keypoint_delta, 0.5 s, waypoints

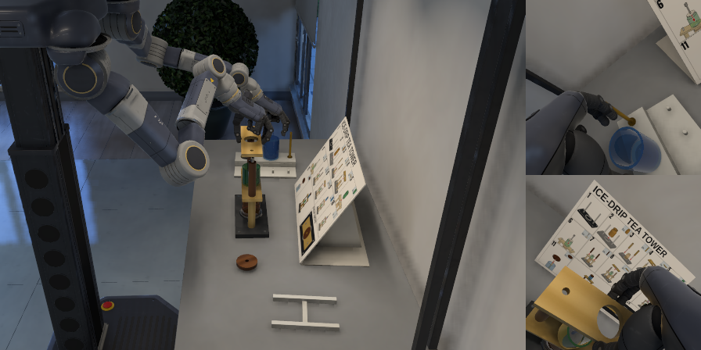R -20 665 1355, 0 100 -1, 100 0 5, 52, tips 15 12 124, 23 79 125, 6 79 125, -10 42 56, -22 41 51. L 44 807 1700, 0 100 0, -100 0 -5, 72, tips 15 -3 124, 23 -90 125, 7 -90 125, -10 -40 66, -22 -39 59. Base. Camera 939, 1 50 87, 100 -2 0

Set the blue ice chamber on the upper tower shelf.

R501502501514499501484500499t502526495i499486498m500486497r500500500l501499501 L501508501494499501503500500t500500500i500499500m500500500r500500500l500500500 B500500499
